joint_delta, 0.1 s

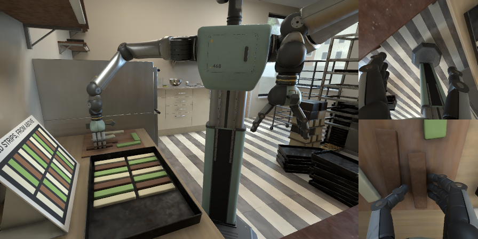R joints 81 106 -128 86 -44 5 31, 165 -690 32, 0 0 -100, 75 66 0, 41, tips 0 -30 145, 23 29 147, 0 29 146, -23 29 146. L joints 126 38 -124 140 -63 10 -84, 360 174 276, 0 0 -100, 0 -100 0, 126, tips 0 76 145, 23 -74 147, 0 -74 147, -23 -74 147. Torso joints 837. Base. Camera 1014 14 472, -93 -25 -27, -27 96 2

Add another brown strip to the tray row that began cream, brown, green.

R501492490499510500507501t500499500i500500500m500500500r500500500 B500500500
